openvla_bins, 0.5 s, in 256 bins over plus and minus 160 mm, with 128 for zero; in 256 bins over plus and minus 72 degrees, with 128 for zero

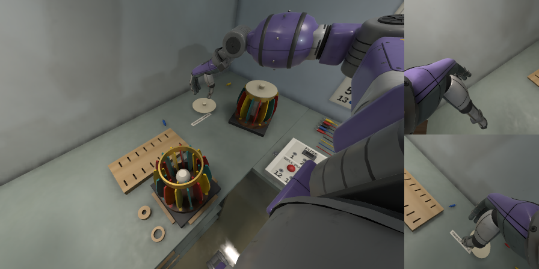R 0 -161 599, -1 65 76, -86 -39 33, 43, tips 15 18 124, 21 75 125, 4 76 125, -12 76 122. L -462 61 139, 0 65 76, 65 58 -49, 96, tips 15 12 123, 21 -106 124, 4 -106 125, -13 -107 122. Base. Head -41 49. Camera 557, 0 -65 -76

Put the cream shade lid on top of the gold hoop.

128 128 128 128 128 128 113 128 128 128 128 128 128 128 128 128 128 128 128 128 128 128 128 128 128 255 128 128 128 128 128 128 128 128 128 128 128 128 141 88 131 128 128
